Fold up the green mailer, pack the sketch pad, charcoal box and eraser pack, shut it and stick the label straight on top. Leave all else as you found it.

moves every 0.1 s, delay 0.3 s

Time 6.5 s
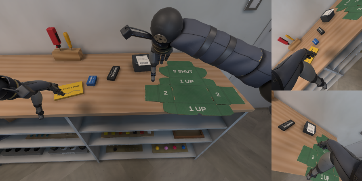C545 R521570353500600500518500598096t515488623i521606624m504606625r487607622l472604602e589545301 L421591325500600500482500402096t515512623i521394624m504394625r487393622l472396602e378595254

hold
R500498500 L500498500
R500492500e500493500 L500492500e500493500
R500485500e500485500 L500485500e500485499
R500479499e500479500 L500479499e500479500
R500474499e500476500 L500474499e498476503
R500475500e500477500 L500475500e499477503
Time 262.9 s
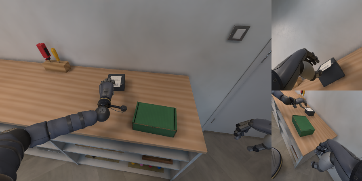C545 R601609296484598493459500591030t515524625i521569625m504569626r487570622l472572609e637530207 L467628388501557582500582443026t515474625i521433625m504433625r487432622l473430609e401601291

L500502515
L500502514
L500501509
hold
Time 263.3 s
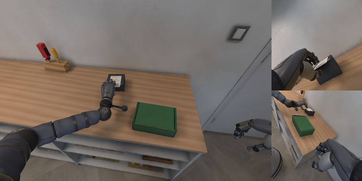C545 R601609296484598493459500591030t515524625i521569625m504569626r487570622l472572609e637530207 L467632394501557582499582443026t515474625i521433625m504433625r487432622l473430609e405603293

hold
hold
hold
hold
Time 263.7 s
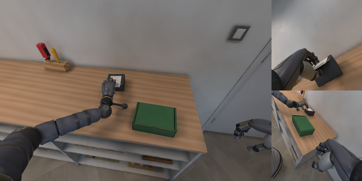C545 R601609296484598493459500591030t515524625i521569625m504569626r487570622l472572609e637530207 L467633396501557582500582443026t515474625i521433625m504433625r487432622l473430609e406603294

L501501500
hold
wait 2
Lt500494500i500504500m500505500r500505500l500505500
hold
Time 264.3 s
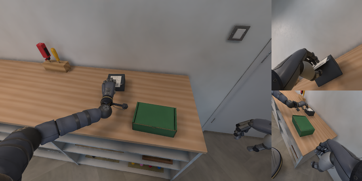C545 R601609296484598493459500591030t515524625i521569625m504569626r487570622l472572609e637530207 L468633396501557582500582443026t515474625i521433625m504433625r487432622l473430609e406603294

Lt500494500i500505500m500506500r500505500l500505500
Lt500495500i500505500m500506500r500505500l500505500
Lt500495500i500505500m500506500r500505500l500505500
Lt500495500i500505500m500506500r500505500l500505500
Lt500495500i500505500m500506500r500505500l500505500
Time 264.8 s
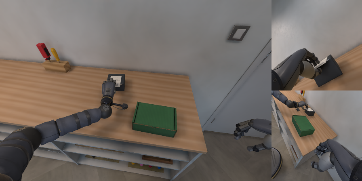C545 R601609296484598493459500591030t515524625i521569625m504569626r487570622l472572609e637530207 L468633396501557582500582443013t515467625i521439625m504440626r487438622l472436609e406603294

Lt500495500i500505500m500506500r500505500l500505500
Lt500493499i500505500m500501499r500505500l500505500
Lt500495499i500502500m500503499r500507500l500507500
Lt501491497i500503498m500505497
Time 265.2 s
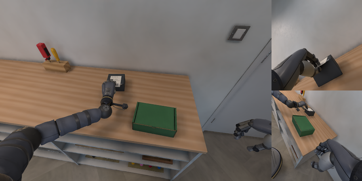C545 R601609296484598493459500591030t515524625i521569625m504569626r487570622l472572609e637530207 L468633396501557582499582443004t515463625i521445626m504445627r487445622l472443609e406603294

Lt501488496i500505498m500506498r500502499
Li500504498r501503499
Lr501504498
Li500505499r501503499
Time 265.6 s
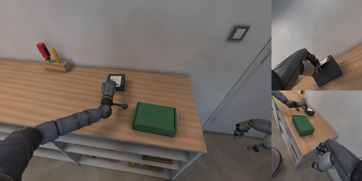C545 R601609296484598493459500591030t515524625i521569625m504569626r487570622l472572609e637530207 L468632396501557582499582443001t515462625i521446625m504445626r487448623l472450609e406603294

Li500504499r501504498
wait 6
L500500501e498497503
L500495501
L500490501
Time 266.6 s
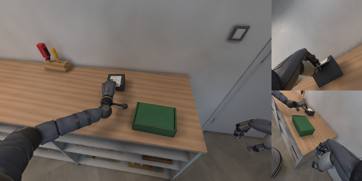C545 R601609296484598493459500591030t515524625i521569625m504569626r487570622l472572609e637530208 L468632396501557582499582443000t515461625i521446625m504445626r488449622l472450609e406603294

L500487501
L500483501t501492497i499504498
L500479503r500501500
L500477504i499505498r500499500
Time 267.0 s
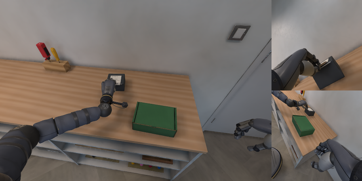C545 R601609296484598493459500591030t515524625i521569625m504569626r487570622l472572609e637530207 L468628396501557582499582443000t515459624i521447625m504447626r488451621l472450609e405601295

L500478504
L500477504e496489505
L499477504e496489506
L500477504e496490505
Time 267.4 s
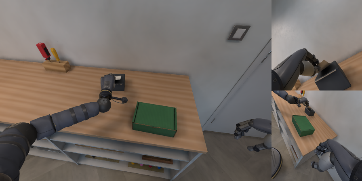C545 R601609296484598493459500591030t515524625i521569625m504569626r487570622l472572609e637530207 L468619398501557582499582443000t515458624i520446625m504447626r488451621l472450609e403598296

L500478504
L500482504
L500492502
hold
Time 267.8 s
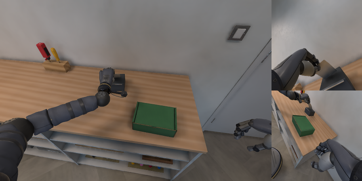C545 R601609296484598493459500591030t515524625i521569625m504569626r487570622l472572609e637530207 L468610400501557582500582443000t515458624i520446625m504447626r488451621l472450609e402594298

hold
hold
R489502510499495499500e508526508 L509500489500501500500t500494498i500506498
R477504520498490497500e514559519 L519500479500502500500
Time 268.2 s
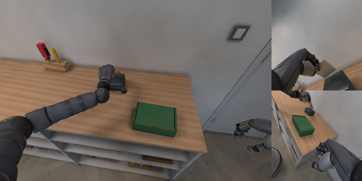C545 R601609296484598493459500591030t515524625i521569625m504569626r487570622l472572609e637530207 L468608400501557582499582443000t515458624i520446625m504447626r488451621l472450609e402593299

R474505525498489497500e511587526 L524500475500502500500
R475505527498490497500e501594535 L525500474500502500500
R472505529498489496500e492583547 L526500472500502500500
R467505532498486495500e484565560 L527499469500502499500
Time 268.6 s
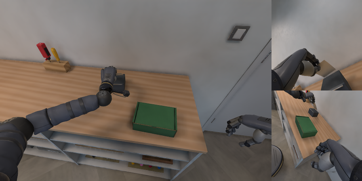C545 R594611302488599489449503586030t515524625i521569625m504569626r487570622l472572609e641552214 L474608393503557582498582443000t515458624i521447625m504447626r488451621l472450609e403595298

R463506534497485495500 L529500467500503499500
R460506535497484495500 L531500465500503500500
R460507535497484495500 L533500464500503500500e516512501
R461507535497484495500 L533499464500503500500
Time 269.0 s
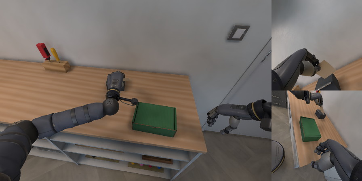C545 R581613315496599484434510575030t515524625i521569625m504569626r487570622l472572609e635581237 L486607380506557582497582443000t515458624i521447625m504447626r488451621l472450609e406600297

R462507535497485495500 L532498464500503500500
R461506535497485495500 L532500464500503499500
R462506534498484496500e464493550 L532500464500503499500e525515499
R472505525499488497500 L533499464500503500500e527514499
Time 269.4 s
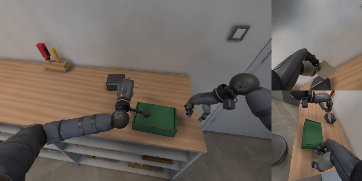C545 R565616330508597479420519557030t515524625i521569625m504569626r487570622l472572609e620589264 L500607364509557582494582443000t515458624i521447625m504447626r488451621l472450609e414605297

R488502512 L533499464500503500500e529514498
L534499463500503500500e530515495
L534499463500503500500e531514494
R501500499500500500500 L528504470500503500500e526512493
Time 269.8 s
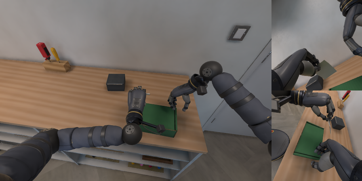C545 R554618341516596478413524542030t515524625i521569625m504569626r487570622l472572609e609586279 L514607349513557581493582443000t515458624i521447625m504447626r488451621l472450609e426612295

R499500500 L519511479e517510492
L509517487e508507492
L503519491499501499500
L499520493
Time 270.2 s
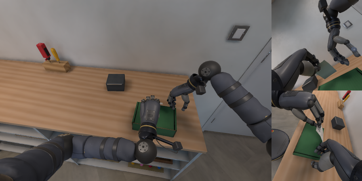C545 R554618341516596478413524542030t515524625i521569625m504569626r487570622l472572609e609586280 L526609336516557581491582444000t515458624i521447625m504447626r488451621l472450609e436617293

L498519493500500500500
L498519493
L498519492
L499514494
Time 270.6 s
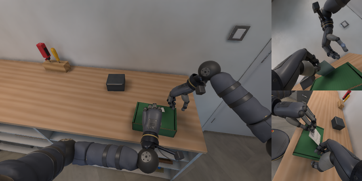C545 R554618341516596478413524542030t515524625i521569625m504569626r487570622l472572609e609587279 L526617333517557580491582443000t515458624i521447625m504447626r488451621l472450609e436620289

hold
hold
hold
hold
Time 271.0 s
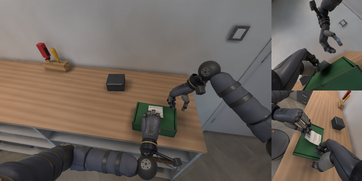C545 R554618341516596478413524542030t515524625i521569625m504569626r487570622l472572609e609587279 L526622330517557580491582443000t515458624i521447625m504447626r488451621l472450609e435621286

hold
R500500500
R501501501
L500499501
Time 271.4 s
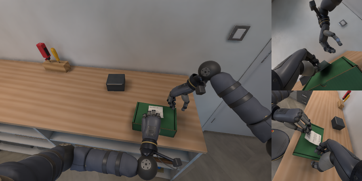C545 R554618341516596478413524542030t515524625i521569625m504569626r487570622l472572609e609587279 L526622330517557580491582443000t515458624i521447625m504447626r488451621l472450609e435621286

R500500500
hold
hold
R489502501 L499502499500501500500
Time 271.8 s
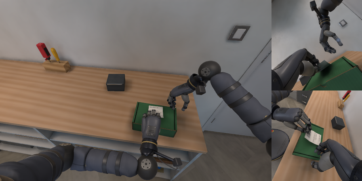C545 R554618341516596478413524542030t515524625i521569625m504569626r487570622l472572609e609587279 L526622331517557580491582443000t515458624i521447625m504447626r488451621l472450609e435621287

R473506503 L498505498500502500500e493497503
R462509504 L497508498500503500500
R460510504 L497509499
R464511503 L498509498
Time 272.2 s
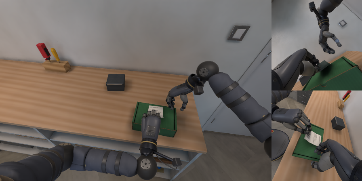C545 R549619342516596478413524542030t515524625i521569625m504569626r487570622l472572609e606587282 L526623330518557580490582444000t515458624i521447625m504447626r488451621l472450609e433621287

R471512502 L500507497
R481513501 L500505498
R491514500
R498515500
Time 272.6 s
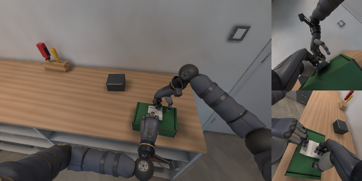C545 R534624343516596478413524542030t515524625i521569625m504569626r487570622l472572609e597590286 L525627329519557580489582444000t515458624i521447625m504447626r488451621l472450609e432621286

R501515500
R501511500 Lm501504498
Rr500502500
Ri500502501m500504501
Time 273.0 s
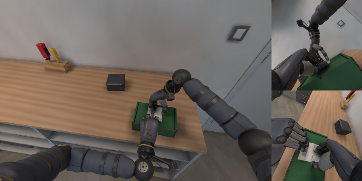C545 R532629343516596479412524542029t515524625i521568625m504567625r487568621l472572609e595593286 L525627329519557580489582444000t515459624i521447625m504447626r488450621l472450609e432621286

Ri500503501m500505502r500504501
hold
Ri499504502m499506503r500505502 Lt500497499i500502499m500502499
Rm499507503 L500498500t500501500i500499500m500499500
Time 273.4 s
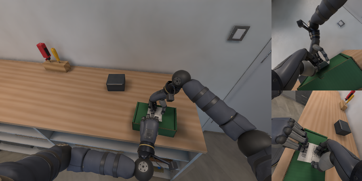C545 R531629344515597480412523542028t515524625i521567625m504566624r488567621l472572609e595593286 L525628330519557580489582444000t515459624i521447625m504447626r488450621l472450609e432621286

Ri499505502r500506502 Lt500502500i500498500m500498500r500498500l500498500
Ri500505501m500508503 L500498500t500502500i500496500m500496500r500496500l500496500
Ri500506501 L500498500t500502499i500495500m500495500r500495500l500495500
Ri500506500m500508502r500506501 L500497500t500507499i500492500m500491500r500491500l499488500
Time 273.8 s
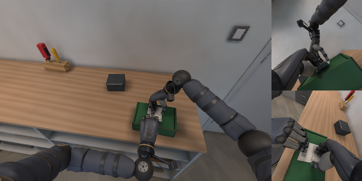C545 R531629344515597480412522542028t515524625i521567626m504567625r488568621l472572609e595593286 L525627330519557580489582444000t515462625i521447625m504446626r488450621l472450609e432621287

Rm499509502r499506501 Lt500507499m500493500r500490501l500491500
Lt500506500l500493500
Ri499506501m499509503 L500498498t500503500l501496500
Rm499509503 L499498495
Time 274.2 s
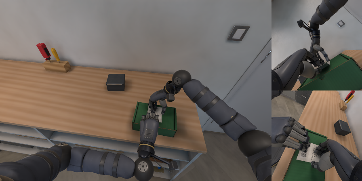C545 R532629344515597480412523542029t515524625i521568625m504567624r488569621l472572609e595593286 L525627330519557580489582444016t515470624i521439625m504438626r488441621l472439609e432621287

Rm500510503r499506502 L499498492t500499499
Ri500506501 L499498490t499498499
Rm500510504 L498498488t499498499
L498498487t499498499
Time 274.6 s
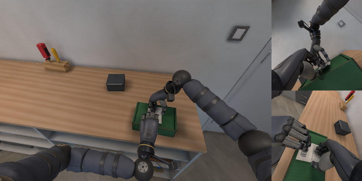C545 R531629343515597480412522542029t515524625i521569625m504568624r488569621l472572609e595593286 L524626329519557580489582444020t516473625i521438625m504437626r488437622l473435609e432621286

Ri500504501 L498499485
Rm499510504 L498498483
Ri500502501m498510504 L498498488t500499500e499501498
L499500497e499500502
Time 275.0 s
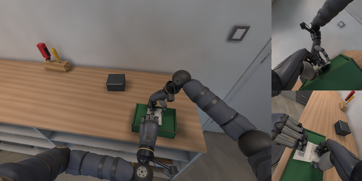C545 R531629344515597480412522542031t515524625i521572625m505569625r487570622l472572609e595593286 L524626324519557580489582444018t515470624i521438625m504437626r488437622l473435609e431622284

Ri500501500
Ri501500500 Lt500500501
Rr500504501
Rm499510504r500503501
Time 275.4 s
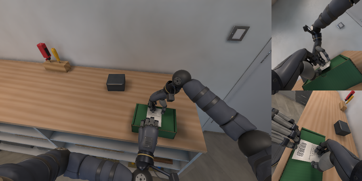C545 R531629344515597480412522542031t515524625i521572626m504569625r487571622l472572609e595593286 L523625321519557580489582444017t515469624i521438625m504437626r488437622l473435609e431623284

Ri500499500
Rr500503500 L502502504
Ri500499500m498511504
Ri500499500r500503500 L501502503
Ri500498500
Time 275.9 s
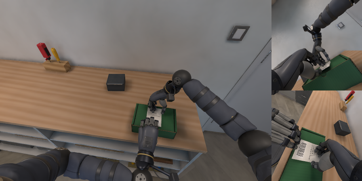C545 R531629344515597480412522542031t515524625i521571626m504569625r487571622l472572609e595593286 L523625321519557580489582444017t515469625i521438625m504437626r488437622l473435609e431623284

Rr500501501
Rm499512504 Lt500502500i500497501m500498500r500497500l500497500
Rr501500501 L497501497t500511500i500489501m500490500r500489500l500489500
L492501492t500516500i500484501m500484500r500489500l500487500
Rm499513504 L485500493i500487500r500488500l500488500
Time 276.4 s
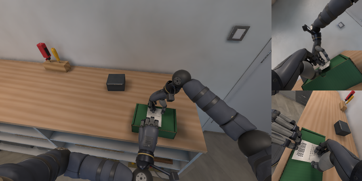C545 R531629344515597480412522542030t515524625i521569626m504568625r487572622l472572609e595593286 L523625321519557580489582444017t515469625i521438625m504437626r488437622l473435609e432623284

Rr500499500 L479499499500499501500r500492500l500493500
L471498507500498501500e473490502
L464497513500498501500e465484504
Rr500499500 L458495518499502501500e452474505
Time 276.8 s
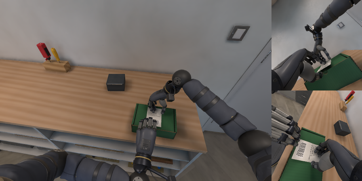C545 R531629344515597481412522542030t515524625i521569626m504569625r488572622l472572609e595593286 L519625318519557580489582444047t515484625i521422626m504421626r488424622l473420609e426622282

Rm499513504 L453494519499507501500e440462504
L450494520498510501500e434450501
Rm498514504 L450493520497511501500e435440496
L451493520498512501500e441435489
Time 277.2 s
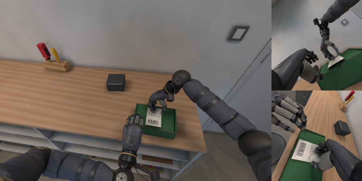C545 R531629344515597481412522542030t515524625i521569626m504569625r488571622l472572609e595593286 L502623324519558579487582444050t515486625i521421626m504420626r488420622l473419609e406611284

Rr499499500 L452494519498511501500e449434483
L467496513498508501500e469455484
Rm499515505 L486499506
hold
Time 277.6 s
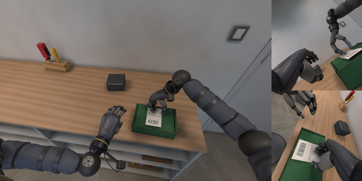C545 R531629344515597480412522542030t515524625i521569626m504569625r488570622l472572609e595593286 L482620331531560573476580445050t515486625i521421626m504420626r488420622l473419609e381584280

Rr501500500
R504509500
R503501499498500499500
R502491497498499499500m499515505
